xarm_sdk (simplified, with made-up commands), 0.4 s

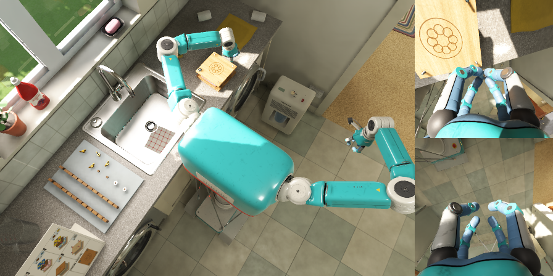R 419 -379 231, 0 0 -100, 50 -86 0, 26, tips 0 -20 123, 20 0 123, 0 20 123, -20 0 123. L 528 373 164, 29 1 -96, 74 63 23, 9, tips 0 10 122, 13 0 122, 0 -12 121, -13 0 122. Base. Camera -300 -132 1438, 27 23 -93, 61 -80 -3
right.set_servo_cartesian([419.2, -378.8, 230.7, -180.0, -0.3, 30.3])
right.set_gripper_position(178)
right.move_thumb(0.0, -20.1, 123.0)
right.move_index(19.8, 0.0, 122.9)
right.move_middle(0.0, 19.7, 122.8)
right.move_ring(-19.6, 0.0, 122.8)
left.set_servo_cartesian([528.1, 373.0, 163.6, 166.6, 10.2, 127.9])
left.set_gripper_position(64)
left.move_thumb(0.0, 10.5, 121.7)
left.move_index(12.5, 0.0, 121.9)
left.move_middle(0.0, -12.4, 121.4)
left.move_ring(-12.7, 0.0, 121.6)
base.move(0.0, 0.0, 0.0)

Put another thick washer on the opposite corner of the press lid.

right.set_servo_cartesian([419.4, -378.9, 230.6, -180.0, -0.3, 30.3])
right.set_gripper_position(179)
right.move_thumb(0.0, -20.0, 122.6)
right.move_index(20.0, 0.0, 123.0)
right.move_middle(0.0, 20.0, 122.9)
right.move_ring(-19.8, 0.0, 122.9)
left.set_servo_cartesian([528.2, 372.7, 114.4, 165.4, 11.1, 127.8])
left.set_gripper_position(0)
left.move_thumb(0.0, 1.4, 116.8)
left.move_index(0.5, 2.0, 115.8)
left.move_middle(-2.0, -2.4, 116.4)
left.move_ring(1.3, 1.0, 113.6)
base.move(0.0, -0.1, 0.0)
